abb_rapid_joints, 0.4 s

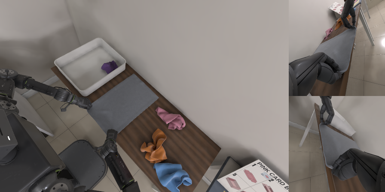R joints 60 60 -99 134 22 -45 51, 369 -103 823, 6 6 -100, 70 70 9, 1, tips 13 35 103, 18 48 105, 3 48 105, -11 44 102, -23 46 92. L joints 26 67 -60 132 37 -42 24, 374 156 824, 6 -6 -100, -70 71 -9, 0, tips 13 -37 102, 17 -47 105, 4 -48 104, -11 -44 102, -23 -46 92. Torso joints 709. Base. Camera 290 -314 1828, 40 24 -89, 69 -71 13
T_ROB_R: MoveAbsJ [59.6,59.9,-98.5,133.6,21.6,-44.8,51.1], vmax, fine, tool0;
T_ROB_R: g_MoveTo 0.7;
T_ROB_R: Set_thumb [13.4,34.7,102.9];
T_ROB_R: Set_index [17.6,48.1,105.1];
T_ROB_R: Set_middle [3.0,47.8,104.9];
T_ROB_R: Set_ring [-10.9,44.1,102.5];
T_ROB_R: Set_little [-23.4,45.7,92.0];
T_ROB_L: MoveAbsJ [25.9,67.3,-60.1,132.5,37.0,-42.4,24.2], vmax, fine, tool0;
T_ROB_L: g_MoveTo 0.0;
T_ROB_L: Set_thumb [13.3,-36.6,102.0];
T_ROB_L: Set_index [17.0,-47.4,104.5];
T_ROB_L: Set_middle [3.9,-47.9,103.9];
T_ROB_L: Set_ring [-10.6,-44.3,102.1];
T_ROB_L: Set_little [-23.3,-46.4,91.8];
Set_torso [709.4];
Set_base [0.0,0.0,0.0];

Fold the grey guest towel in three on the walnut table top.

T_ROB_R: MoveAbsJ [56.1,62.0,-98.3,139.1,16.7,-47.9,53.4], vmax, fine, tool0;
T_ROB_R: g_MoveTo 0.2;
T_ROB_R: Set_thumb [14.5,45.7,98.9];
T_ROB_R: Set_index [17.3,41.5,102.9];
T_ROB_R: Set_middle [4.0,44.8,102.9];
T_ROB_R: Set_ring [-10.8,43.5,102.4];
T_ROB_R: Set_little [-23.4,44.7,92.0];
T_ROB_L: MoveAbsJ [21.5,70.7,-59.5,137.9,31.2,-42.4,28.9], vmax, fine, tool0;
T_ROB_L: Set_thumb [14.0,-42.7,99.5];
T_ROB_L: Set_index [17.0,-41.7,102.3];
T_ROB_L: Set_middle [4.0,-46.7,103.5];
T_ROB_L: Set_little [-23.2,-47.0,91.8];
Set_base [-0.2,0.1,0.0];
